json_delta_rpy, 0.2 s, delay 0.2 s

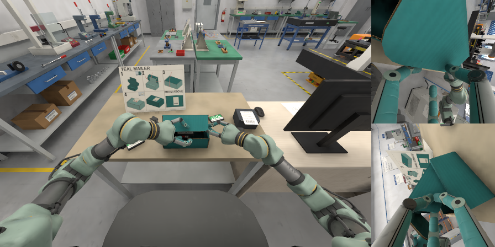R 534 -120 123, 68 67 -29, -65 38 -66, 4, tips 0 -5 147, 7 4 146, -13 11 150. L 456 2 157, 39 -69 -61, 72 -18 67, 54, tips 0 36 147, 30 -18 147, -30 -17 146. Base. Head 0 45. Camera 107 -1 580, 70 0 -71, 0 -100 0

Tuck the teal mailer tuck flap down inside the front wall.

{"right": {"grip": 0.00}, "left": {"position": {"x": -0.3, "y": -0.5, "z": -0.2}, "rotation": {"roll": -0.2, "pitch": 0.1, "yaw": -0.1}, "grip": 0.36}}
